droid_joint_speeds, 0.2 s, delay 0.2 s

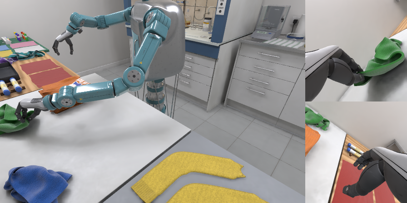R joints 77 37 -69 105 43 -78 55, 569 -134 1022, 9 1 -100, 99 14 9, 60, tips 16 9 125, 21 84 125, 4 85 125. L joints 40 36 -25 62 55 -15 -14, 694 381 901, 58 -6 -81, -81 8 -58, 0, tips 15 -36 125, 22 -50 126, 4 -49 126. Torso joints 330. Base. Camera 331 1099 1364, -23 -81 -54, -96 27 0

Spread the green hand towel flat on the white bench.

[0.00, 0.00, 0.00, 0.01, 0.00, 0.00, 0.00, 0.38, 0.000, 0.000, 0.000, 0.000, 0.000, 0.000, 0.000, 0.000, 0.000, -0.10, 0.12, 0.29, 0.45, -0.32, -0.48, 0.38, 1.00, 0.000, 0.000, 0.000, 0.000, 0.000, 0.000, 0.000, 0.000, 0.000, 0.000, 0.000, 0.000, 0.00]
